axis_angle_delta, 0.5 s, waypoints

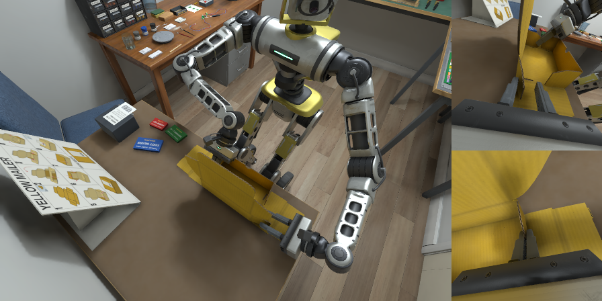R 501 32 30, 60 8 -79, 12 -99 0, 3. L 501 289 34, 12 -92 -37, -99 -13 0, 35. Base. Camera 724 314 691, -41 -39 -83, -70 72 1

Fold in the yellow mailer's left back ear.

right position: 0.1 0.0 -0.1; rotation: -0.26 -0.45 -0.86 0.5; gripper: 0.0
left position: -0.6 -5.6 -0.1; rotation: -0.14 -0.04 0.99 10.9; gripper: 0.0
base: 0.0 0.0 0.0
